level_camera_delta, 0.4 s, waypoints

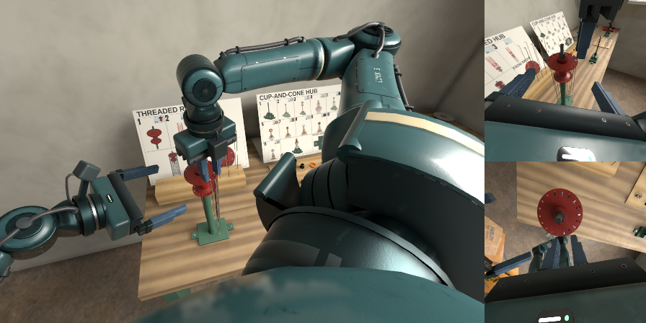R -70 334 324, -3 100 4, 73 -1 68, 22. L -163 345 285, 67 34 66, 63 21 -75, 110. Base. Head -55 43. Camera 659, 0 68 73, 100 0 0

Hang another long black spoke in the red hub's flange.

R491459546499481499500 B500500500 E500500
